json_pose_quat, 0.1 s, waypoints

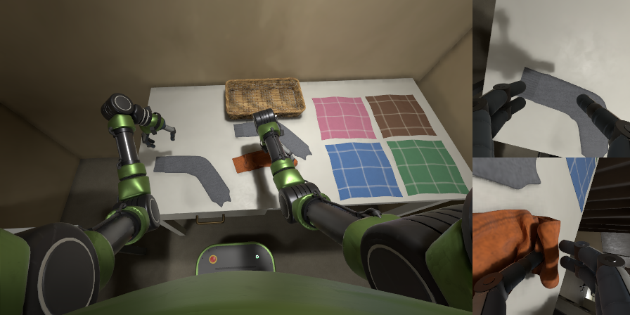R 489 -243 848, -56 -61 -56, -38 -41 83, 21, tips 0 -20 146, 12 18 147, -12 18 147. L 584 281 927, 0 0 -100, 25 -97 0, 65, tips 0 42 146, 12 -40 147, -12 -40 147. Base. Head -3 62. Camera 99 -3 1663, 47 -2 -88, -5 -100 0
{"right": {"position": [0.489, -0.243, 0.848], "rotation": [0.439, 0.823, -0.318, -0.169], "gripper": 0.021, "thumb": [0.000, -0.020, 0.146], "index": [0.012, 0.018, 0.147], "middle": [-0.012, 0.018, 0.147]}, "left": {"position": [0.584, 0.281, 0.927], "rotation": [0.002, 0.992, 0.126, 0.001], "gripper": 0.065, "thumb": [0.000, 0.042, 0.146], "index": [0.012, -0.040, 0.147], "middle": [-0.012, -0.040, 0.147]}, "base": [0.000, 0.000, 0.000], "head": [-0.052, 1.082]}

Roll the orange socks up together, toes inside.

{"right": {"position": [0.486, -0.243, 0.850], "rotation": [0.435, 0.824, -0.321, -0.169], "gripper": 0.027, "thumb": [0.000, -0.022, 0.145], "index": [0.012, 0.021, 0.147], "middle": [-0.012, 0.021, 0.147]}, "left": {"position": [0.583, 0.280, 0.927], "index": [0.012, -0.041, 0.147], "middle": [-0.012, -0.041, 0.147]}}
